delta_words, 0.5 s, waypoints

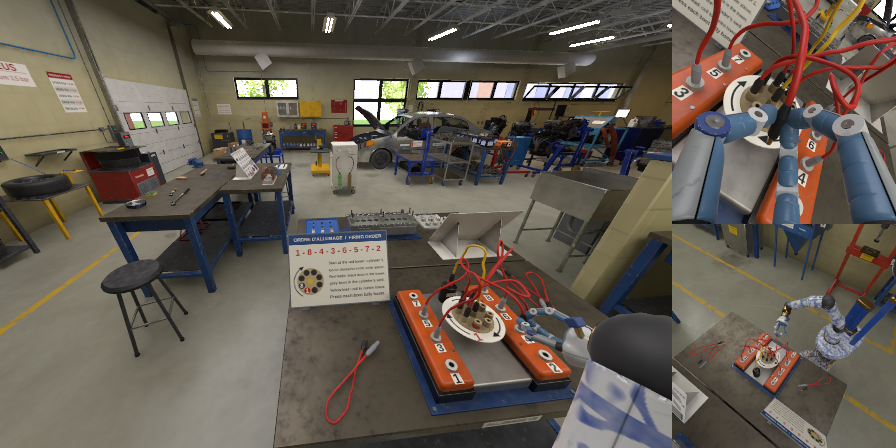R 499 493 407, -32 33 89, 94 -2 34, 5, tips 0 -15 145, 8 6 142, -2 7 141. Base. Camera 752, 0 46 89, 100 0 0

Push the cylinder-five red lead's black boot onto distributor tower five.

R right 0 tipaway 0 open 3t500523487i480488484m516485485
